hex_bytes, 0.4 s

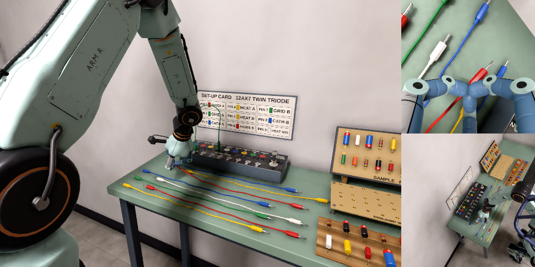R -109 385 735, -28 89 35, 40 -23 89, 1, tips 0 -7 132, 8 5 129, -6 6 133. Base. Camera 428, -1 34 94, 100 3 0

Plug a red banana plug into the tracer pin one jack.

8E48D15F18E347D5AFFFF80081A7F07DD7EC7F68167ED7DF800800800
